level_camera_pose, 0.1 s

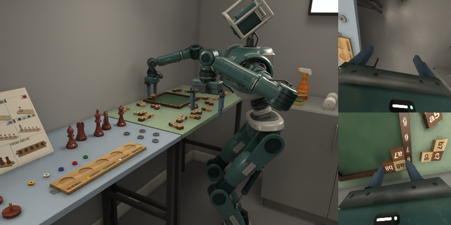R -107 515 1992, 0 100 1, -53 1 -85, 58. L 152 360 1145, 0 100 -1, 83 0 -55, 110. Base. Camera 1373, 1 31 95, 100 -2 0
R473629748500600501447501415058 L538590536500600499583500445110 B500500500

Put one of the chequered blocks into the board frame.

R473629748500600501447501415047
